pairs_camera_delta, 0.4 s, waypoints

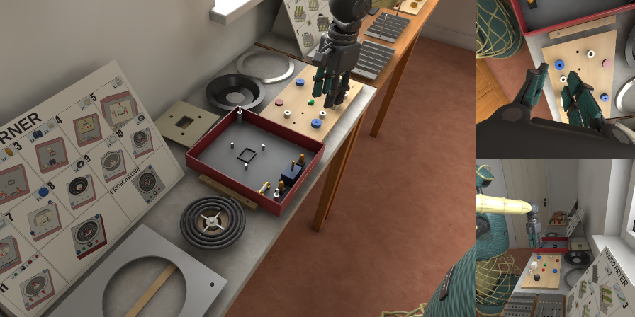R 222 -159 877, -1 68 73, -44 -66 61, 37. Camera 664, 1 -67 -74

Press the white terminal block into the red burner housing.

position x=+42 y=-41 z=+65 rotation rx=+0.5 ry=-14.8 rz=-16.2 grip=-1
